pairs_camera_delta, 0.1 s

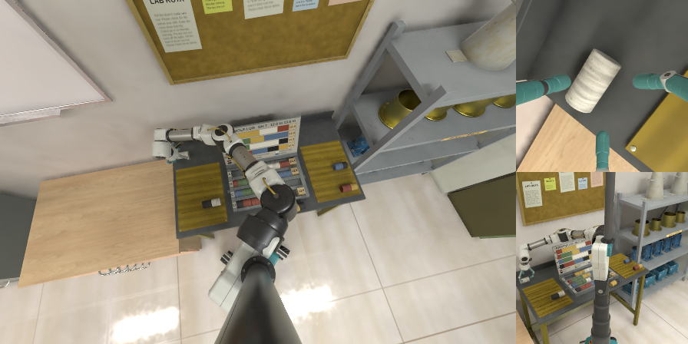R -494 -102 1237, -7 2 100, 22 98 0, 74, tips 0 -44 199, 38 22 199, -37 22 199. Base. Head -57 68. Camera 1182, 0 -37 -93

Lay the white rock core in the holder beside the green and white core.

position x=-4 y=-2 z=+1 rotation rx=+0.6 ry=-0.5 rz=+1.2 grip=+1 thumb thumb_x=+0 thumb_y=+0 thumb_z=+0 index index_x=+0 index_y=+0 index_z=+0 middle middle_x=+0 middle_y=+0 middle_z=+0 | base forward=+0 left=+0 turn_left=+0.0
